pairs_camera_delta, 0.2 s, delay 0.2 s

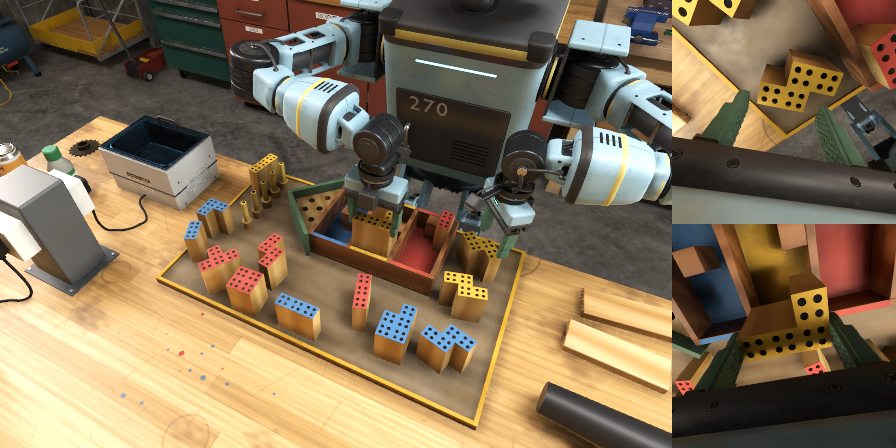R 78 -1 925, 2 70 71, 89 31 -33, 82. L 325 29 920, 0 70 72, -18 -70 69, 69. Base. Camera 800, -2 -71 -71

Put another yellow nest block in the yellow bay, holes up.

R: position x=+0 y=+3 z=+4 grip=-12 | L: position x=+1 y=+2 z=+1 | base forward=+0 left=+0 turn_left=+0.0
